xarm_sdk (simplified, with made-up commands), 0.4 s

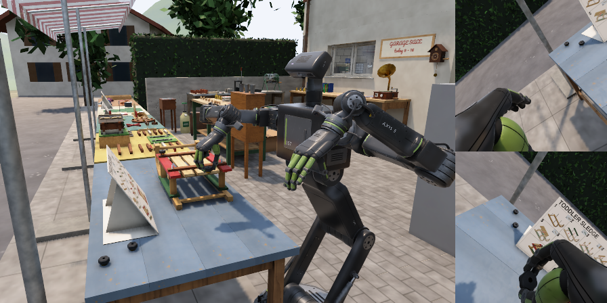R 464 -72 230, 0 0 -100, 100 -4 0, 24, tips 15 26 124, 24 64 126, 7 65 125, -10 42 56, -22 42 51. L 384 385 310, 0 -1 -100, -100 9 0, 96, tips 15 12 123, 21 -106 124, 4 -106 125, -13 -107 122, -28 -104 102. Base. Camera 927 976 592, -45 -86 -25, -89 46 0
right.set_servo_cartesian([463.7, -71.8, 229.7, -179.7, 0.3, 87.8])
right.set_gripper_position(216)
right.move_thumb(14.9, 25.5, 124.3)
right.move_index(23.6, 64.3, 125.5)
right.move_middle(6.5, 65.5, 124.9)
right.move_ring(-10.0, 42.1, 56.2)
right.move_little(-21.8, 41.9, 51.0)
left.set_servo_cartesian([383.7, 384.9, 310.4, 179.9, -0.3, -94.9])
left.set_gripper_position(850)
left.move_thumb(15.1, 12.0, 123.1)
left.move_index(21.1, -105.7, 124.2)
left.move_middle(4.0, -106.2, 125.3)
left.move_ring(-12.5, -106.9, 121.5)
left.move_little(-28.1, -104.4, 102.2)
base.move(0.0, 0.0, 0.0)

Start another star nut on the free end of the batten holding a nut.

right.set_servo_cartesian([462.9, -71.7, 230.0, -179.8, 0.3, 87.8])
right.set_gripper_position(85)
right.move_thumb(19.1, 57.4, 112.3)
right.move_index(21.1, 47.5, 119.7)
right.move_middle(5.7, 50.7, 118.3)
right.move_ring(-10.5, 41.6, 56.9)
right.move_little(-21.4, 41.9, 50.9)
left.set_servo_cartesian([382.9, 384.8, 310.8, 180.0, -0.2, -94.9])
base.move(16.6, -0.2, -14.2)
